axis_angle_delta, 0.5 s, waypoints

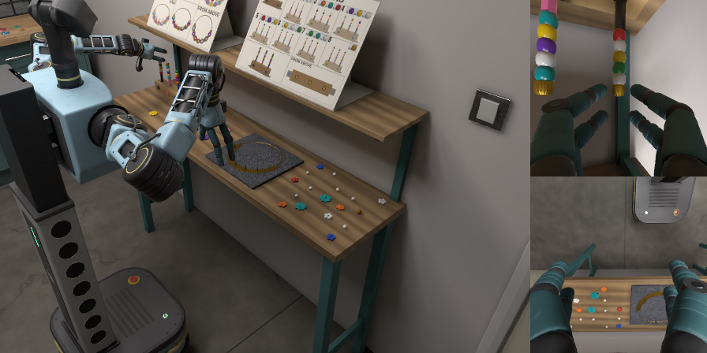R 251 -350 1072, 0 0 -100, 0 100 0, 112, tips 19 -66 131, 19 66 131, -19 66 131, -19 -66 131. L 640 556 974, 84 27 -47, -30 95 0, 25, tips 18 21 131, 19 -21 131, -19 -21 131, -19 21 131. Base. Camera -330 -1190 1706, 55 60 -58, 74 -67 1

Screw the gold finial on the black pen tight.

right middle: 0.0 0.0 0.0; ring: 0.0 0.0 0.0
left position: 0.0 0.0 0.0; gripper: 0.9; thumb: 0.0 -0.9 0.0; index: 0.0 0.9 0.0; middle: 0.0 0.9 0.0; ring: 0.0 -0.7 0.0
base: 0.0 0.0 0.0
